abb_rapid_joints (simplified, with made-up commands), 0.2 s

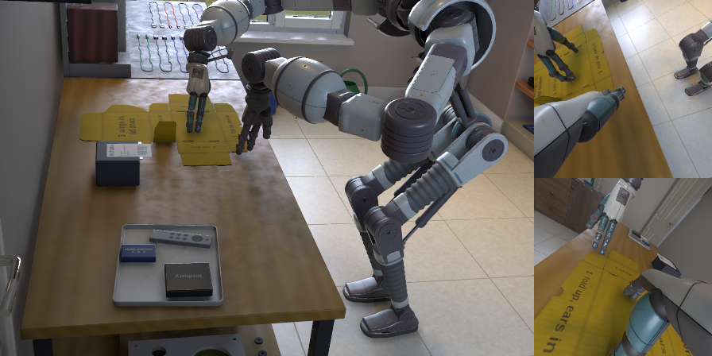R joints 107 46 -88 98 96 -47 -30, 733 -86 780, 2 2 -100, 26 96 2, 119, tips 21 -12 151, 30 130 154, 6 130 154. L joints 99 55 -73 116 78 -88 -20, 601 240 819, -9 51 -85, -17 84 52, 34, tips 72 -128 91, 37 -177 119, 6 -188 128. Torso joints 354. Base. Camera 1028 1817 1633, -24 -85 -48, -97 22 9
T_ROB_R: MoveAbsJ [107.1,46.4,-88.1,98.5,95.7,-47.3,-30.1], v10, fine, tool0;
T_ROB_R: g_MoveTo 119.0;
T_ROB_R: Set_thumb [21.5,-11.7,151.3];
T_ROB_R: Set_index [29.9,129.6,153.6];
T_ROB_R: Set_middle [5.5,130.3,154.2];
T_ROB_L: MoveAbsJ [99.3,55.4,-73.1,116.5,78.4,-88.0,-20.1], v10, fine, tool0;
T_ROB_L: g_MoveTo 34.2;
T_ROB_L: Set_thumb [72.2,-128.1,91.4];
T_ROB_L: Set_index [37.4,-177.0,119.4];
T_ROB_L: Set_middle [5.5,-188.4,127.6];
Set_torso [354.5];
Set_base [0.0,0.0,0.0];

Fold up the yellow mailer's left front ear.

T_ROB_R: MoveAbsJ [107.0,45.2,-89.1,97.1,95.0,-48.3,-29.5], v40, fine, tool0;
T_ROB_R: Set_thumb [22.5,-8.0,152.1];
T_ROB_R: Set_index [30.0,129.5,153.6];
T_ROB_R: Set_middle [2.9,135.3,155.1];
T_ROB_L: MoveAbsJ [99.5,53.6,-73.7,115.6,78.0,-89.4,-19.4], v40, fine, tool0;
T_ROB_L: g_MoveTo 35.0;
T_ROB_L: Set_thumb [72.2,-128.2,91.3];
T_ROB_L: Set_index [37.9,-176.8,119.0];
T_ROB_L: Set_middle [6.5,-188.4,126.6];
Set_base [0.0,-0.1,0.0];
